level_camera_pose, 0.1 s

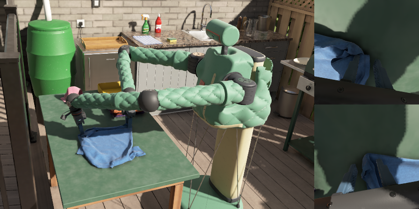R -115 1030 1811, 0 100 0, 41 0 -91, 42. L -389 1028 1696, 16 98 7, -41 0 91, 31. Base. Camera 1856, 3 44 90, 100 -7 0
R471757703500600500541500409042 L403757674516598507459500591031 B500500500

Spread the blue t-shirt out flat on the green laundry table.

R471760703500600500541500409042 L403759674516598507459500591031
